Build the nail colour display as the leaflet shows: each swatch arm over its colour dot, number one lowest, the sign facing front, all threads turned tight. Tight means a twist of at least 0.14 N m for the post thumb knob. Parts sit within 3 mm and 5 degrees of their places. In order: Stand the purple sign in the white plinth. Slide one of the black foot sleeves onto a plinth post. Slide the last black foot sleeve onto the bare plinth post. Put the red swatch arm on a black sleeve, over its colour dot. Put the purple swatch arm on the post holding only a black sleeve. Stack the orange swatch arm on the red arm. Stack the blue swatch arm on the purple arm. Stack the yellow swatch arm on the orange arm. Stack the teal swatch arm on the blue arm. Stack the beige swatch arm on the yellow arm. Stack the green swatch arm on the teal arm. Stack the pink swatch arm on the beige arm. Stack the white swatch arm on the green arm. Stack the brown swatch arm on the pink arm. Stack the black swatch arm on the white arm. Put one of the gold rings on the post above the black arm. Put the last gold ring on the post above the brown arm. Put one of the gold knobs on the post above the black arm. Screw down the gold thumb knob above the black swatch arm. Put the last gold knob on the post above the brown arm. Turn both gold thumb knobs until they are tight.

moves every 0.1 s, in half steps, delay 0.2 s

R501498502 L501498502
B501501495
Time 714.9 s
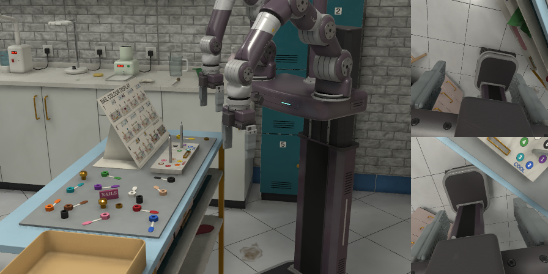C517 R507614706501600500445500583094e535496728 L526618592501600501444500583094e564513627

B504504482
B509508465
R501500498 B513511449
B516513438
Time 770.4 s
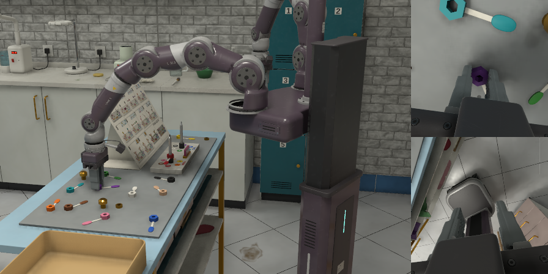C517 R558611769500600500587500549048e580499730 L410665643500600500524501597023e458556639

L551432561500478500500
L564432578500472500500
L568434585502470499500
L568436585503470497500
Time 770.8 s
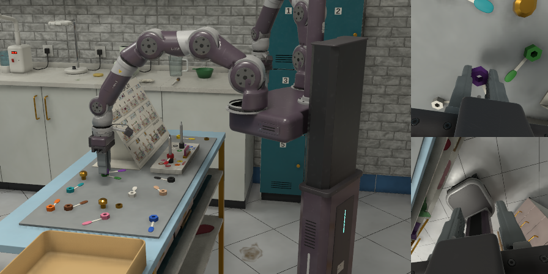C517 R558611769500600500587500549048e580499730 L419652655498600499511501599023e464541646

L568436585501470496500
L570436586501468498500
L570440586502468499500
L571448590502468499500
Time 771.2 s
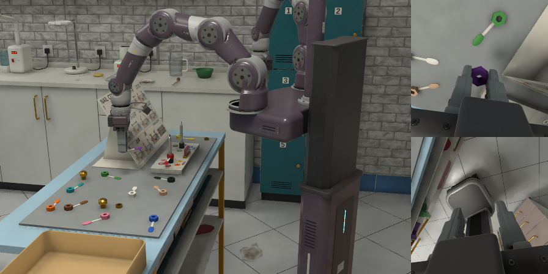C517 R558611769500600500587500549048e580499730 L432639672499600499489501599023e475528655

L573456591502468499500
L576464596501466498500
L576474596501466496500
L577486598503464497500
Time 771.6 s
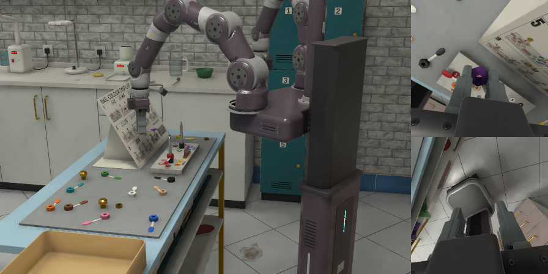C517 R558611769500600500587500549048e580499730 L447630691498600499466500594023e486520665

L577494598502464499500
L577498596502464499500
L577498596502466499500
L574498593502466499500
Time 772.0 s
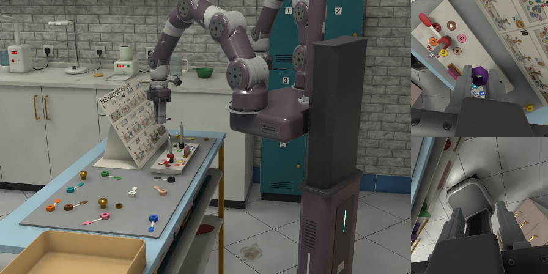C517 R558611769500600500587500549048e580499730 L462628712499600499443501582023e495521675

L568502585502468499500
L552512564502476499500
L532518539502486501500
L516514517
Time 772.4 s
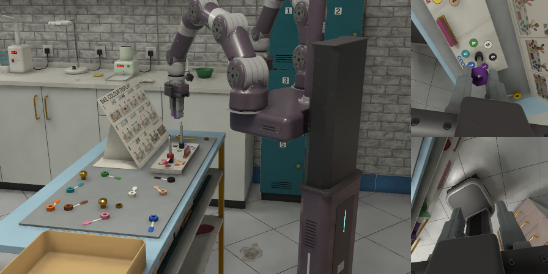C517 R558611769500600500587500549048e580499730 L475629729499600499427500568023e502525685

hold
hold
hold
hold
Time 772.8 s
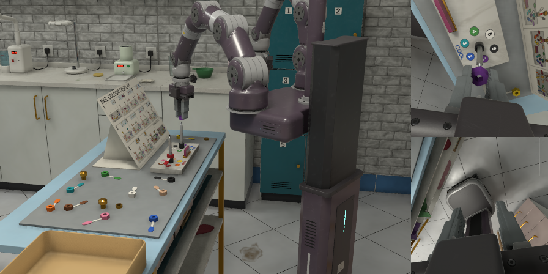C517 R558611769500600500587500549048e580499730 L477631732499600499425500566023e503526687

hold
L499500496
hold
L499498496
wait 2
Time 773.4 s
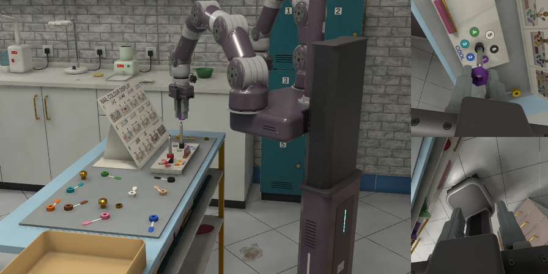C517 R558611769500600500587500549048e580499730 L477631731499600499425500566023e503526687

L499508498
L497518497
L499522498
L501524498
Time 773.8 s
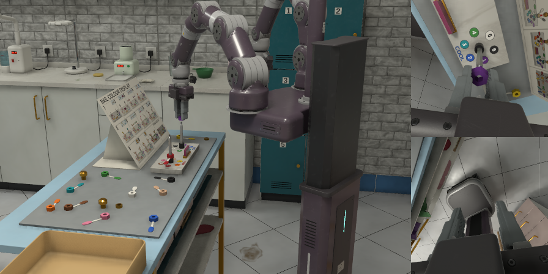C517 R558611769500600500587500549048e580499730 L476633731499600499425500566023e502528687

L501526498
L501532498
L501544498
L502558501
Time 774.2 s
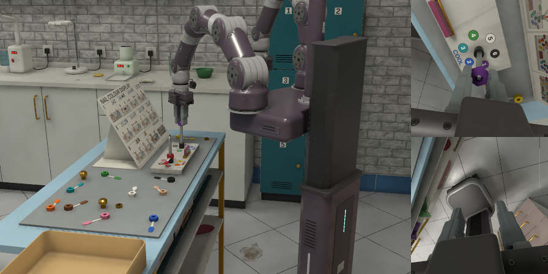C517 R558611769500600500587500549048e580499730 L476639731499600499425500566023e501532689

L502564501502500499500
L502560501
L502544501
L502530501
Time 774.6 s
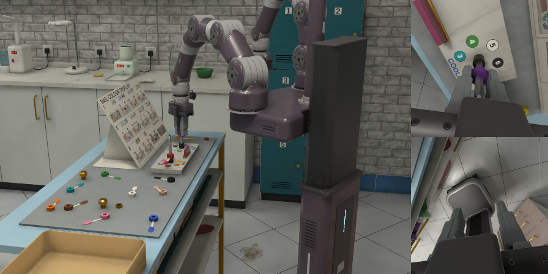C517 R558611769500600500587500549048e580499730 L476651731500600499425501566023e499541692

L502514501
hold
hold
L501498498
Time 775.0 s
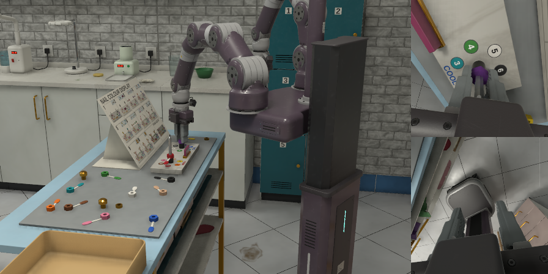C517 R558611769500600500587500549048e580499730 L476656731499600499425500566023e499544693

hold
hold
hold
L502498499500500500513
hold
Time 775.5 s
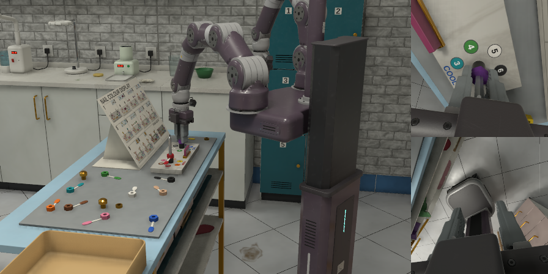C517 R558611769500600500587500549048e580499730 L476656731500600500425500566023e499544693

L501498498
hold
L499496498
L501476498
L501448498
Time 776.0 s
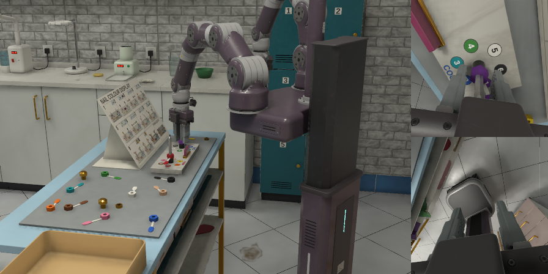C517 R558611769500600500587500549048e580499730 L477656731500600499425500566036e499544693

L501414498
L500394494
L480408469498506501500
L454442436495512503504
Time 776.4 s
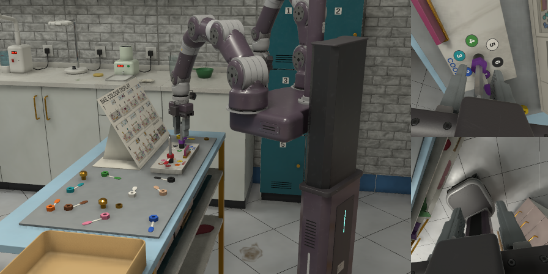C517 R558611769500600500587500549048e580499730 L476643731499600500425499566036e501532689

L433480409495518503500
L424504398494522505500
L422514393494522507500
L423516393494522507504
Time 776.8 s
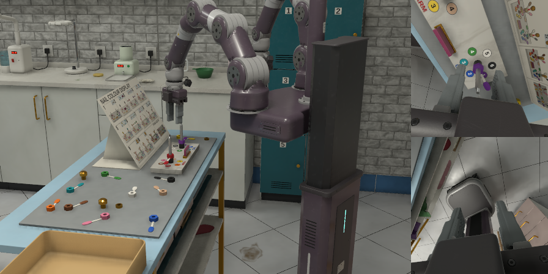C517 R558611769500600500587500549048e580499731 L466633718497600498432499573040e496524679

L423518393494522507500
L423518395494522507500
L422518393494522507500
L423516395496522507503
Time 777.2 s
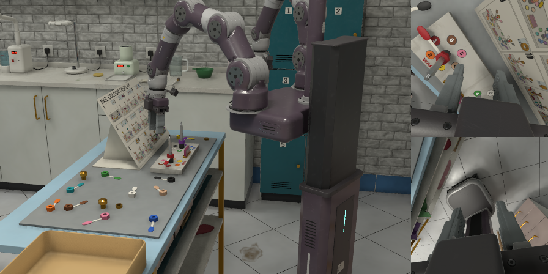C517 R558611769500600500587500549048e580499730 L450637696493600496445499583044e486525669

L421516395495522509500
L423516395495522509500
L423518393495522509500
L423516395495524509500
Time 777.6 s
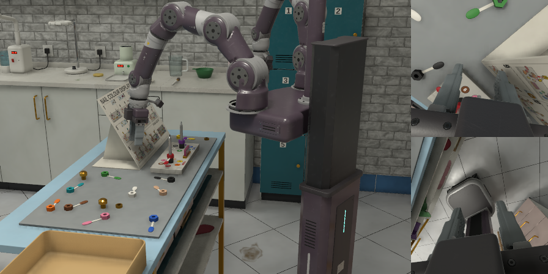C517 R558611769500600500587500549048e580499730 L434640675488599495459499591047e477527658

L423516395495522509500
L421516395498522508500
L423516395498522508500
L421516395497522510500
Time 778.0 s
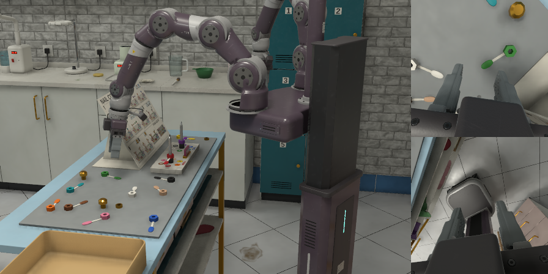C517 R558611769500600500587500549048e580499730 L418644654482598496475499597047e468532645

L422516397497522510500
L423516395497522510500
L425516396497522510500
L425516396499522510500
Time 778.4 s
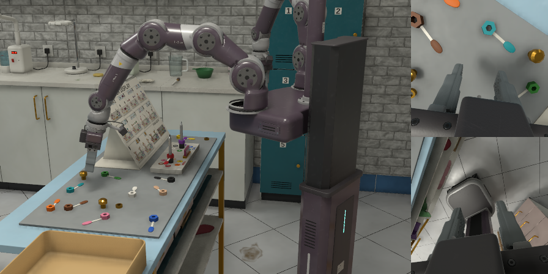C517 R558611769500600500587500549048e580499730 L402648633477597499491499600047e461541631

L426516400500522508500
L428518405500520508500
L447524428500516508500
L468530455500510506500
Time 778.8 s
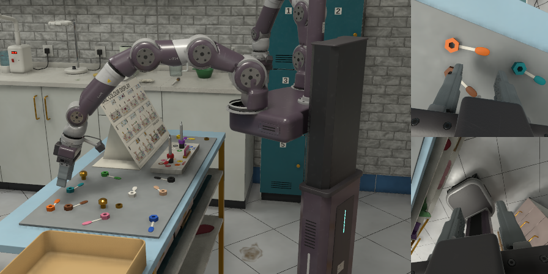C517 R558611769500600500587500549048e580499730 L386652612473596503507499600047e457557617

L485522479499504504500
hold
hold
hold
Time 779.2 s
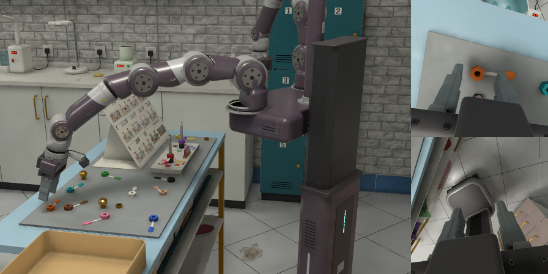C517 R558611768500600500587500549048e580499731 L379657603470595505513499599047e456568614

hold
hold
L504498501
L506496502
hold
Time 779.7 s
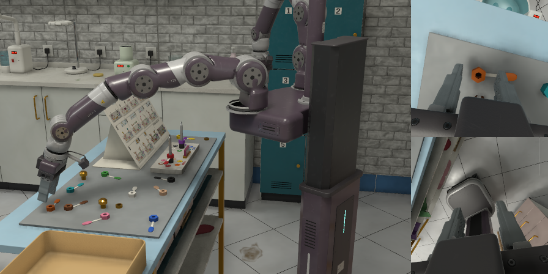C517 R558611768500600500587500549048e580499730 L379657603470595504513500599047e456568614

hold
hold
L502516501500496500490
L503532503499492502489
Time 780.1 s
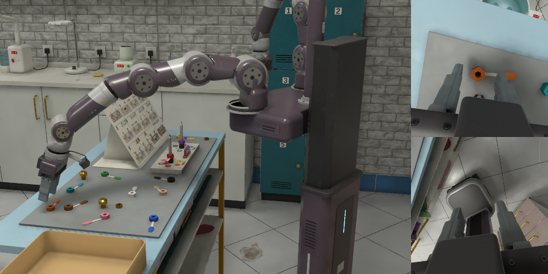C517 R558611769500600500587500549048e580499730 L380657604470595504513500599047e456567614

L503538503499492502500
L502532501
L502522499
L502510499
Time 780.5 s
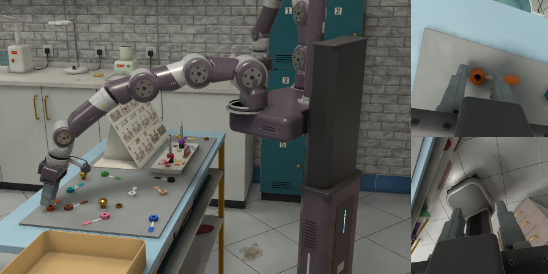C517 R558611769500600500587500549048e580499730 L380663604469595503509500600036e456574615

L502502501
hold
hold
L502496499500500500482
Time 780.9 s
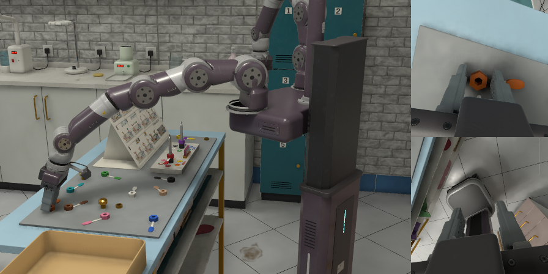C517 R558611769500600500587500549048e580499730 L380666604469595503508500600036e457576615

hold
hold
hold
hold
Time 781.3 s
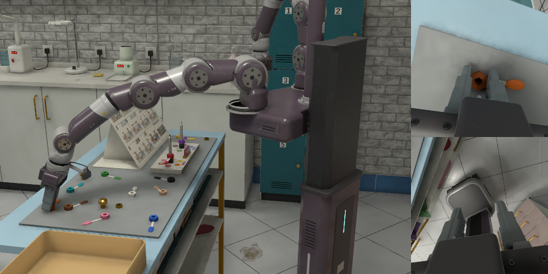C517 R558611769500600500587500549048e580499730 L380666604469595503508500600023e457576615

L504498501500500500494
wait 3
R480508504502498501500 L507476506500504500500
R454520507501496502500 L514454515500510500500
R428532512503494503500 L537448536500526500500
R407542516505494504500 L561456560500542500500
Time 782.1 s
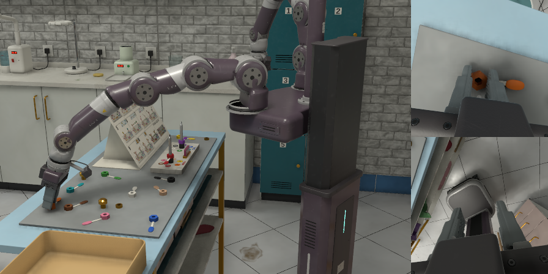C517 R553613769500600501587500550048e577501732 L381662605469595504511500599023e456570615

R395546516505492504500 L579462576500552500500
R391546515505492506500 L585464584501558498500
R391546515507492506500 L587466585501562498500
R389548515507492506500 L589466585501562498500
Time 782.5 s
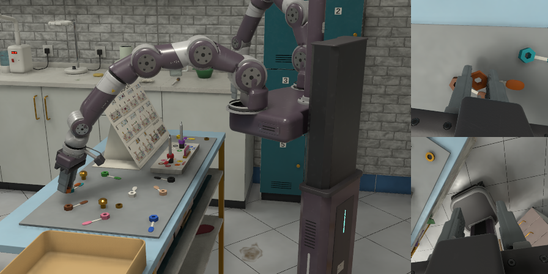C517 R532622773499600504584499554048e563510738 L395654620471595513544501590023e460550619

R389548515506492508500 L589468585501562498500
R390546517506492508500 L589468585501562496500
R390546517507492506500 L590468583501562498500
R390546517507490506500 L590468583501562498500
